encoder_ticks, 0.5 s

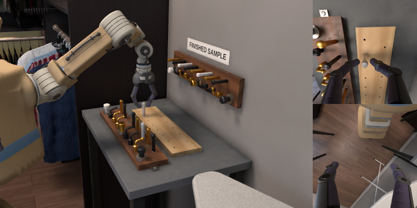R joints 161 5 -117 89 -77 67 75, 324 -122 1105, 0 0 -100, 0 100 0, 126, tips 0 -74 146, 0 74 147. L joints 142 31 81 94 65 38 12, 134 666 930, 0 0 -100, 50 87 0, 24, tips 0 21 146, 0 -20 147. Torso joints 382. Base. Camera 919 -323 1423, -55 75 -36, 81 59 1
3882,2106,715,3062,1177,2813,2902,126,0,-74,146,0,74,147,3666,2406,2975,3122,2784,2480,2189,24,0,21,146,0,-20,147,382,0,0,2048

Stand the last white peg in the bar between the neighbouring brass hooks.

3882,2106,715,3063,1177,2813,2902,126,0,-74,146,0,74,147,3660,2407,2979,3127,2781,2472,2186,14,0,15,146,0,-15,147,382,0,0,2048
